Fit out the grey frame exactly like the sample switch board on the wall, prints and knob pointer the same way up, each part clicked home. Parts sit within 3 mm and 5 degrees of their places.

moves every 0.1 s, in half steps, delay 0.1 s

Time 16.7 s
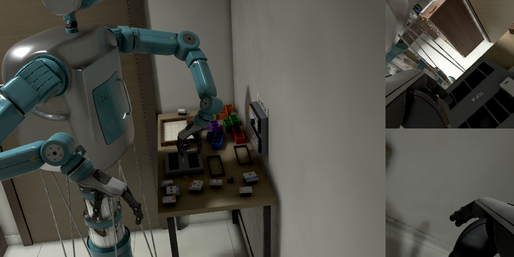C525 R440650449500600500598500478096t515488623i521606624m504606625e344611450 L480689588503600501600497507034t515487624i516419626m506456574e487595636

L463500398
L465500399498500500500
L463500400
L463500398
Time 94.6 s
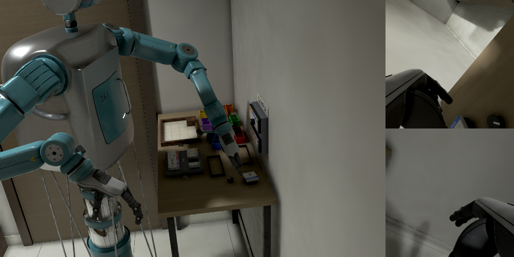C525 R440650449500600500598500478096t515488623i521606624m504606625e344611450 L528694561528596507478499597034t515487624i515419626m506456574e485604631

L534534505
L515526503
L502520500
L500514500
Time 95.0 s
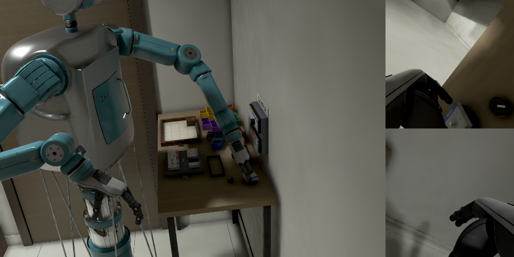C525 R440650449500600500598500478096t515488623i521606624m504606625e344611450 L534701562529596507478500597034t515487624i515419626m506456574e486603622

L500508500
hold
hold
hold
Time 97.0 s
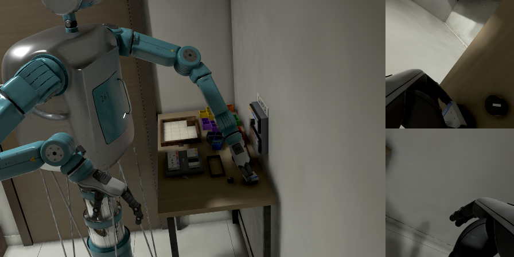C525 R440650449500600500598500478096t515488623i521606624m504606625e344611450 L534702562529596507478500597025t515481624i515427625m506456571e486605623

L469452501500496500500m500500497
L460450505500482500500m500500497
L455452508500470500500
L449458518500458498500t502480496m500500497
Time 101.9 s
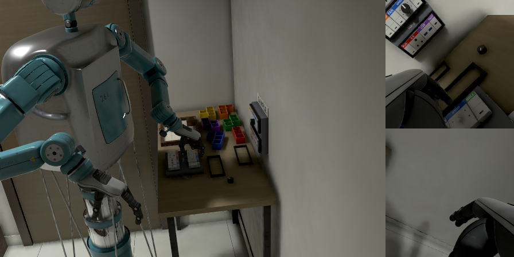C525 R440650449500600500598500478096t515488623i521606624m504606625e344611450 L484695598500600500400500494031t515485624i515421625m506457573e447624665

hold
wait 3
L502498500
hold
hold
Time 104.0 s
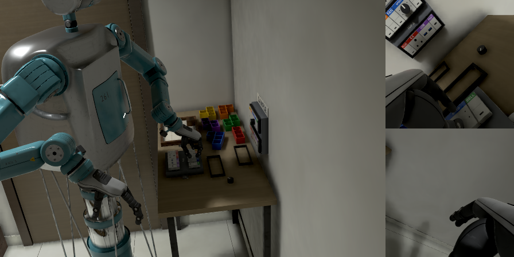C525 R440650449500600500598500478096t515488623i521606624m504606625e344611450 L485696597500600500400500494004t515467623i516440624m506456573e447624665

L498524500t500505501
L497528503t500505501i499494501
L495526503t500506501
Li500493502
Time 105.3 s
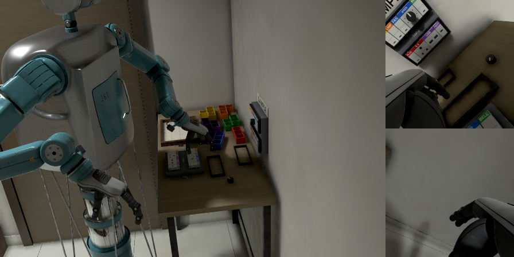C525 R440650449500600500598500478096t515488623i521606624m504606625e344611450 L497689596500600500400500494049t515496624i515409625m506457574e454621663

L550516495
L522518497
L508510500
hold
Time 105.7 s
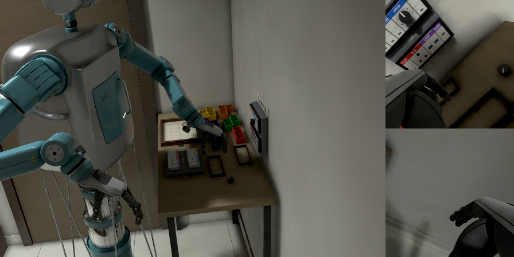C525 R440650449500600500598500478096t515488623i521606624m504606625e344611450 L506692596500600500400500493044t515494624i515412625m506457574e456622659

hold
hold
L498520498
L498538498
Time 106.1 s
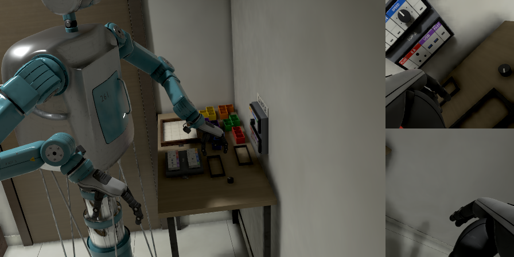C525 R440650449500600500598500478096t515488623i521606624m504606625e344611450 L507694596500600500400500493044t515494624i515412625m506457574e456623659

L498546498
L498544498
L498538500
L500530498
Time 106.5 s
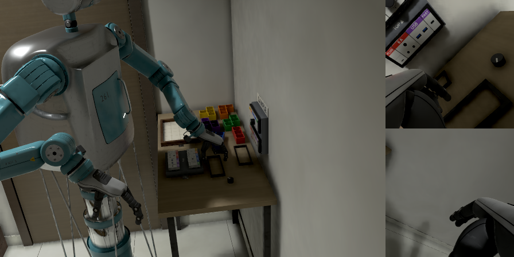C525 R440650449500600500598500478096t515488623i521606624m504606625e344611450 L506703595500600500400500493044t515494624i515412625m506457574e454627656

L500522500
L500514500
hold
hold
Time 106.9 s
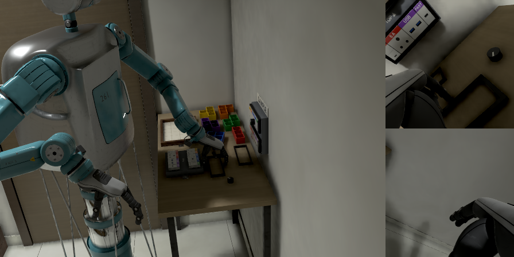C525 R440650449500600500598500478096t515488623i521606624m504606625e344611450 L506706595500600500400500493043t515493624i515412625m506457574e454628655

L498502500
hold
Lt501498500i500503500
Lt500496500i499505500
Lt500496500i500505500
Lt500496500i500505500
Lt500496500i500505500
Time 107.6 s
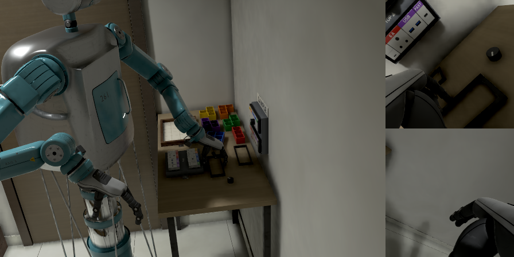C525 R440650449500600500598500478096t515488623i521606624m504606625e344611450 L506706595500600500400500493038t515490624i515416625m506457574e454628655

Lt500496500i500505500
Lt500501500i500501500
Lt501496500i501505500m500500499
Lt501491499i501510499m500500497
Lt500487499i501514499
L500496500t500487499m500500497
L500466500t500486499i501514499m500500497e509484514
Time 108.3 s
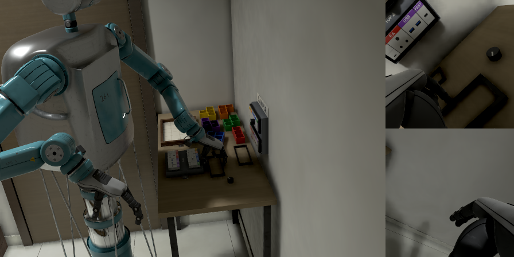C525 R440650449500600500598500478096t515488623i521606624m504606625e344611450 L506706595500600500400500493035t515488624i515420625m506457571e454628655

L500434500t501485499m500500497e513472524
L491430504m500500497e506470529
L475444510
L451464519m500500497
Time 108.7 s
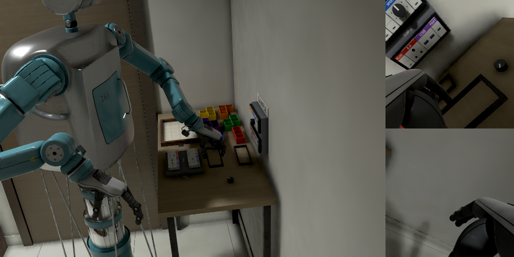C525 R440650449500600500598500478096t515488623i521606624m504606625e344611450 L503693596500600500400500493034t515487625i515419626m507456568e455622661

L430482526
L421496530m500500497
L424506527
L447518518
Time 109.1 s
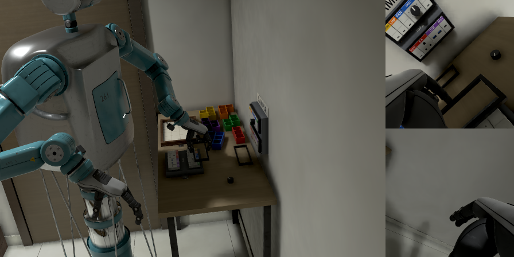C525 R440650449500600500598500478096t515488623i521606624m504606625e344611450 L487691602500600500400500493034t515487625i515419626m507456565e447620669

L474524510m500499498
L491518504
hold
hold
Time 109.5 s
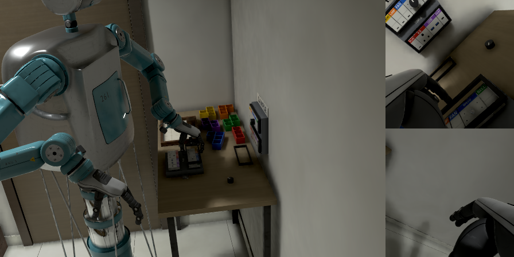C525 R440650449500600500598500478096t515488623i521606624m504606625e344611450 L484694604500600500400500493035t515487625i515419626m507455563e445620669

hold
L500504498500498500500
L498508498
L498512498e505504495
L500516500
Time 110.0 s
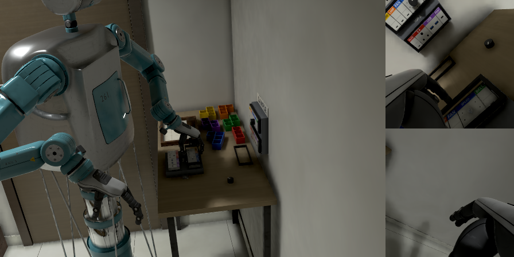C525 R440650449500600500598500478096t515488623i521606624m504606625e344611450 L483696603500600500400500492035t515487625i515419626m507455563e445621668

L502518502
L500518500
hold
hold
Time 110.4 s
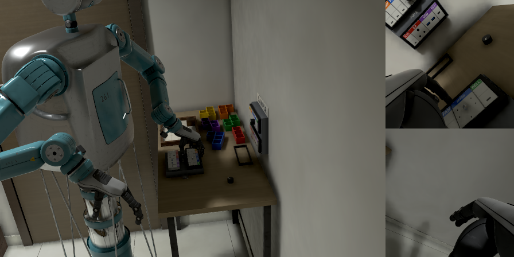C525 R440650449500600500598500478096t515488623i521606624m504606625e344611450 L484699603500600500400500492035t515487625i515419626m507455563e445622668

L500500500
hold
Lt500490499i501511499
Lt500497500i500504500
Lt500501500i500499500
Lt500501500i500499500
Lt500501500i500498500
Lt500502500i500498500
Lt500503500i500497500
Lt500502500i500498500
Lm500501505
L500490500m500502507
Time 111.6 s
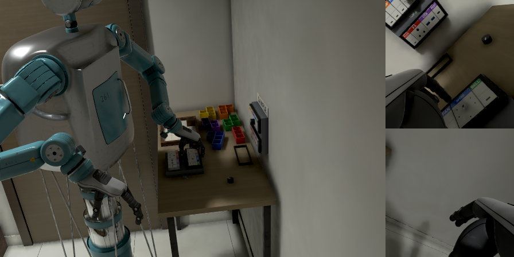C525 R440650449500600500598500478096t515488623i521606624m504606625e344611450 L484699603500600500400500492041t515492625i515415626m507456563e445622668

L500482502m500501509
L500486502m500500506
Lm500499504
hold
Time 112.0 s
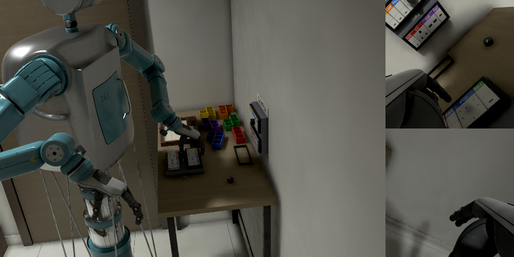C525 R440650449500600500598500478096t515488623i521606624m504606625e344611450 L484697603500600500400500492041t515492625i515415626m507457572e445621669

Lm500500502
Lt500499500i500502500
Lt500493500i500504500
Lt500491500
Lt500497500i500505500
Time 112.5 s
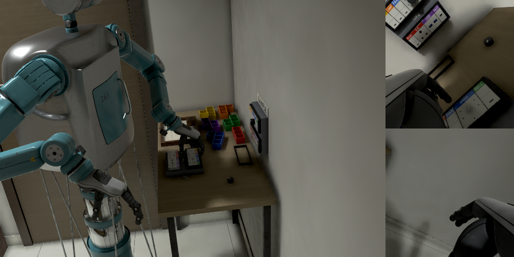C525 R440650449500600500598500478096t515488623i521606624m504606625e344611450 L484697604500600500400500492034t515487625i515418626m507457574e445621669

Lt500498500i500505500
Li500502500
Lt501494499i501506499m500500498
Lt500498500i500501500m500499500
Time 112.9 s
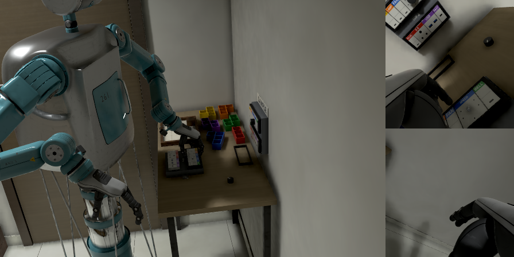C525 R440650449500600500598500478096t515488623i521606624m504606625e344611450 L484697604500600500400500492029t515484624i515423625m507457574e445621668

L500502500t500496500i500505500m500500499
Lt500501500i500499500m500500501
Li500499500
L500502500
hold
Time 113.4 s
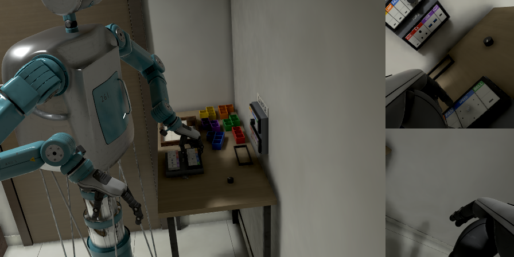C525 R440650449500600500598500478096t515488623i521606624m504606625e344611450 L484697603500600500400500492027t515483624i515424625m507457574e445621668

L500502500
L500506500
L498516500
L496526501i500499500
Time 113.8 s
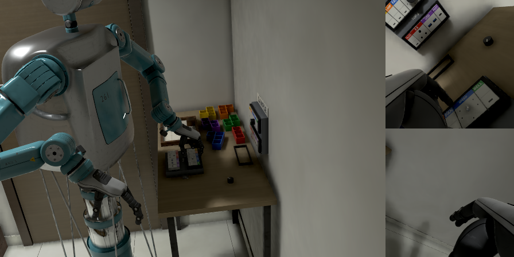C525 R440650449500600500598500478096t515488623i521606624m504606625e344611450 L484697603500600500400500492028t515484624i515424625m507457574e445622668

L496528501
hold
Lt501499501i501498501
hold
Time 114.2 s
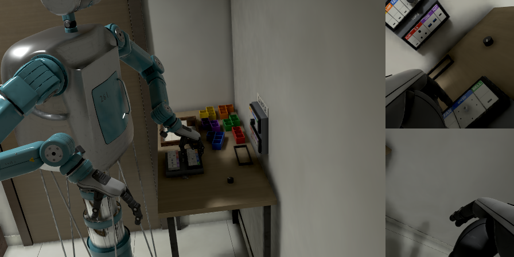C525 R439650448500600500598500478096t515488623i521606624m504606625e344611450 L484698603501600500400501492029t514484624i514424625m507457574e445622668

hold
L497506503t502502501i501494501
L498492502i501493501
L500490500t501504500
L500492500t500502500i500499500
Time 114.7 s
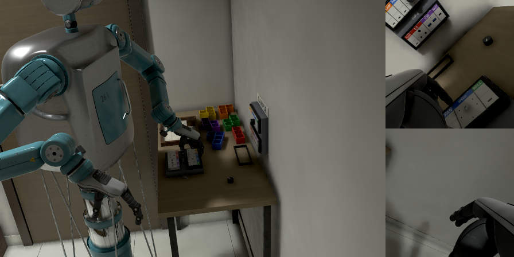C525 R440650449500600500598500478096t515488623i521606624m504606625e344611450 L484697603500600500400500492033t516485625i515419626m507457574e445622668

Li500502500
hold
L502496500t500496500
L511476502t500491499i500506499
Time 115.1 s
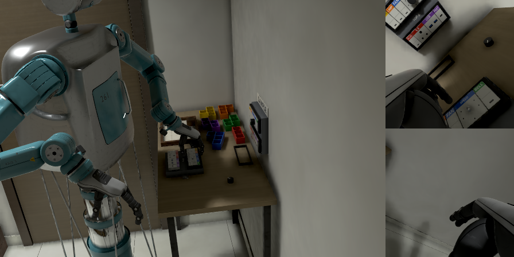C525 R440650449500600500598500478096t515488623i521606624m504606625e344611450 L484696603500600500400500492034t516487625i515420626m507457574e445621669

L526458507t500488499i500511499
L558462514t499489500i499512500e525468511
L589478521500502500500t499500500i500501500e532468505
L604492526t500495499i501505499m500500498e533476499
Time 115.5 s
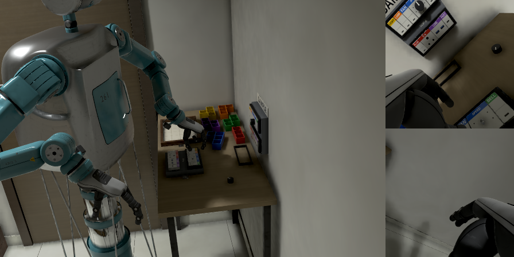C525 R440650449500600500598500478096t515488623i521606624m504606625e344611450 L493689606500600500400500492016t515475624i515430626m507457574e450615670

L607498528500504500500t500498500i500505500m499500500
L608500525t500498500i500504500
L601504523t500494499i500507499m500500499
L573514517498502500500t500501500i500501500m500500501
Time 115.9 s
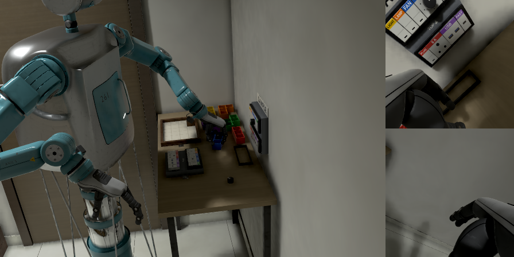C525 R440650449500600500598500478096t515488623i521606624m504606625e344611450 L516689611500600500400500494013t515473624i516434625m506457574e456614667

L541520511t500496499i500504499m501500500
L517516504t500501501i500498501m500500501
L504506501t500498500i500502500
Lt501493498i501507498m500500497
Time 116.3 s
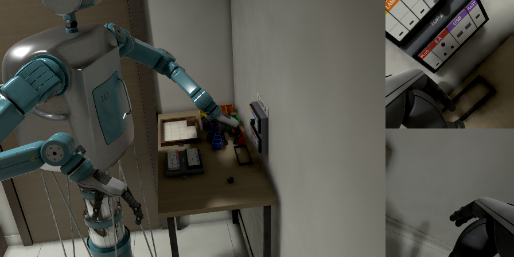C525 R440650449500600500598500478096t515488623i521606624m504606625e344611450 L524692613499600500400499495009t515471624i516436625m506457574e458615665

Lt500501500i499499500m500499500
L500504500m500500501
L508518500
L518536500
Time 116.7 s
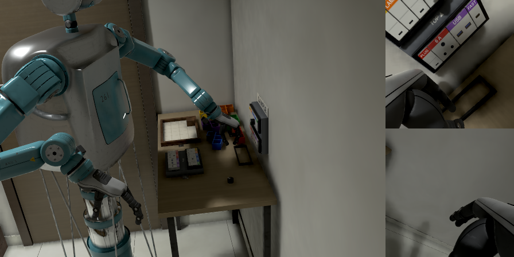C525 R440650449500600500598500478096t515488623i521606624m504606625e344611450 L524693613500600500400500495009t515471624i515436625m506457574e458615664

L522544499500502500500i500499500
L522544499
L515536501
L504528501e505508485
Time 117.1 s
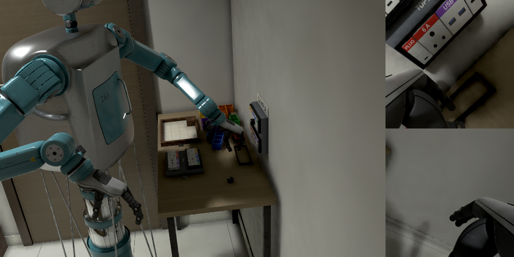C525 R440650449500600500598500478096t515488623i521606624m504606625e344611450 L529702613499600500400499496011t515472624i515435625m506457574e460620659

L500520500
L498514500
L487508499
L479502498
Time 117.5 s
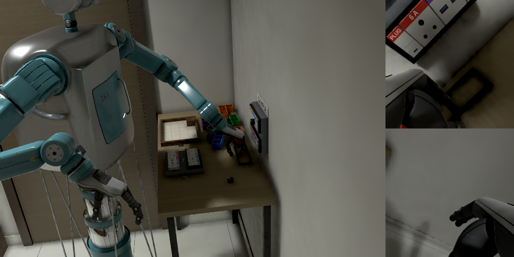C525 R440650449500600500598500478096t515488623i521606624m504606625e344611450 L529706613500600500400500496011t515472624i515435625m506457574e459621658

L473500500
L473500500
L475500499
L477500499
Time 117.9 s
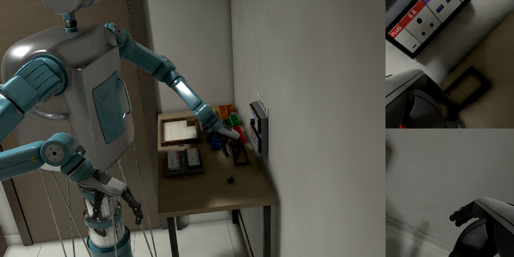C525 R440650449500600500598500478096t515488623i521606624m504606625e344611450 L523706613500600500400500496011t515472624i515434625m506457574e457621660

L487498499
L498496500
hold
hold
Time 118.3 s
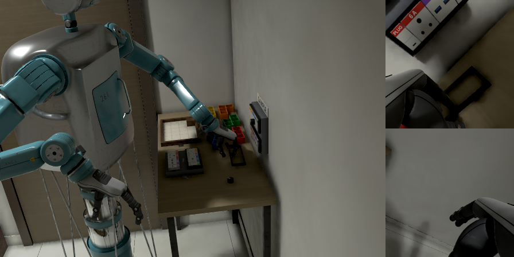C525 R440650449500600500598500478096t515488623i521606624m504606625e344611450 L521705613500600500400500496011t515472624i515435625m506457574e456621661

hold
L500490500t500506500i500494500
L502482500t500512500i500488500
L508486500t500516500i500484500
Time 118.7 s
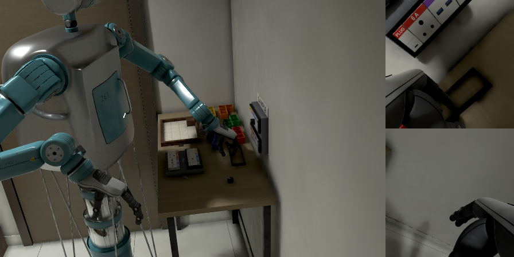C525 R440650449500600500598500478096t515488623i521606624m504606625e344611450 L521703613500600500400500496019t515477624i515429625m506457574e456620662

L510496500t500517500i500484500
L512500499i500489500
L512500499
L513500501
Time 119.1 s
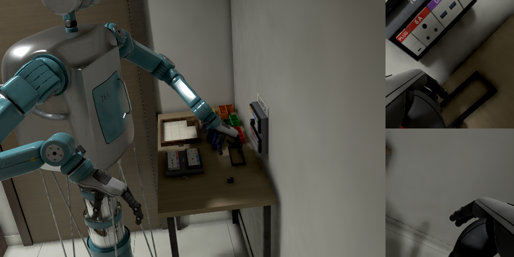C525 R440650449500600500598500478096t515488623i521606624m504606625e344611450 L524703613500600500400500496043t515493624i515413625m506457574e457620661

L513500501
L512500499
L512500499
L513500501
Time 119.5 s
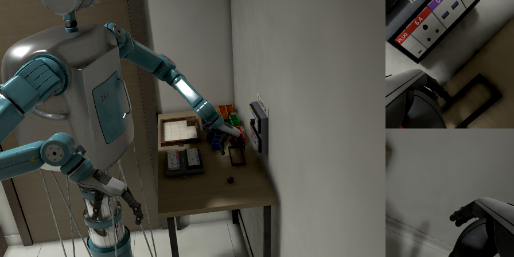C525 R440650449500600500598500478096t515488623i521606624m504606625e344611450 L526703613500600500400500496044t515494624i515413625m506457574e458620660

L510500500
L506500501
hold
hold
